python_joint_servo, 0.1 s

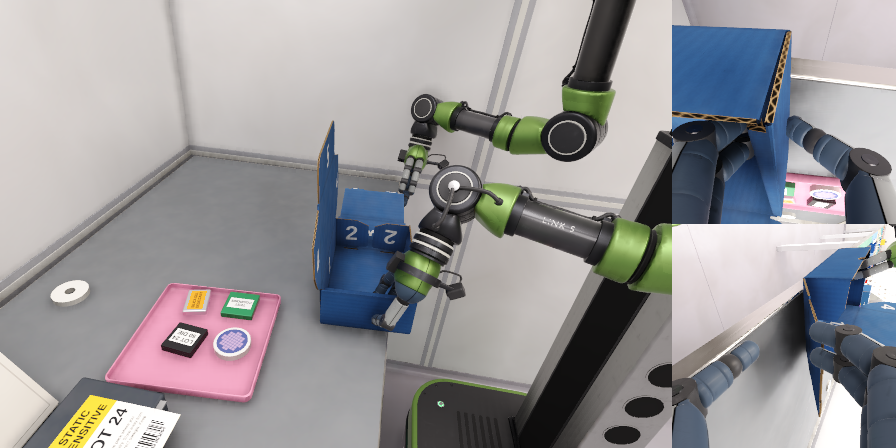R joints 34 -12 102 20 -96 -117, 361 -234 59, 14 86 -49, -1 50 87, 40, tips 0 -28 145, 12 28 147, -12 28 147. L joints -23 -21 112 -41 -88 -60, 395 176 38, 38 -9 -92, 3 100 -8, 4, tips 0 8 143, 12 -13 146, -12 -12 146. Torso joints 752. Base. Camera 412 665 512, 11 -84 -53, -98 -17 6
right.servo_j([0.597, -0.210, 1.783, 0.351, -1.672, -2.046])
right.gripper.move(0.040)
right.move_thumb(0.000, -0.028, 0.145)
right.move_index(0.012, 0.028, 0.147)
right.move_middle(-0.012, 0.028, 0.147)
left.servo_j([-0.399, -0.358, 1.957, -0.707, -1.531, -1.041])
left.gripper.move(0.004)
left.move_thumb(0.000, 0.008, 0.143)
left.move_index(0.012, -0.013, 0.146)
left.move_middle(-0.012, -0.012, 0.146)
torso.move(0.752)
base.move(0.000, 0.000, 0.000)

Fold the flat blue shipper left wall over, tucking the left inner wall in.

right.servo_j([0.606, -0.214, 1.774, 0.343, -1.664, -2.056])
right.move_thumb(0.000, -0.029, 0.145)
right.move_middle(-0.012, 0.029, 0.148)
left.servo_j([-0.400, -0.357, 1.956, -0.708, -1.532, -1.040])
left.gripper.move(0.000)
left.move_thumb(0.000, -0.007, 0.135)
left.move_index(0.012, -0.002, 0.141)
left.move_middle(-0.012, 0.006, 0.137)
